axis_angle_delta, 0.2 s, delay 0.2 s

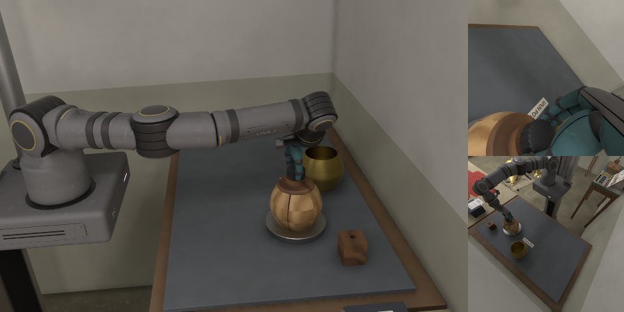R 591 41 172, 0 0 -100, -12 99 0, 39, tips 13 11 105, 17 62 105, 3 63 105. Base. Camera 425 -871 694, 2 89 -46, 100 -6 -5

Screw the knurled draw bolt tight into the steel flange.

position: 0.1 -0.1 0.0; rotation: -0.04 0.01 -1.00 2.5; gripper: 2.1; thumb: 0.1 1.7 -0.3; index: 0.0 -0.9 -0.2; middle: 0.0 -0.5 -0.1
base: 0.0 0.0 0.0
